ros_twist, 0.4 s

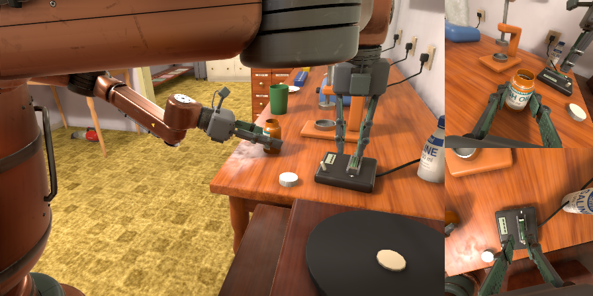R 717 -423 81, 1 0 -100, 42 -91 1, 26. L 718 -207 38, 67 -64 -37, -69 -72 0, 46. Camera 133 -654 372, 60 67 -44, 72 -69 -7

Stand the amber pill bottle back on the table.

right_twist: {linear: {x: -0.104, y: 0.085, z: 0.020}, angular: {x: 0.00, y: 0.01, z: 1.87}}
right_gripper: {position: 0.062}
left_twist: {linear: {x: -0.002, y: 0.000, z: 0.000}, angular: {x: 0.00, y: 0.00, z: 0.00}}
left_gripper: {position: 0.036}
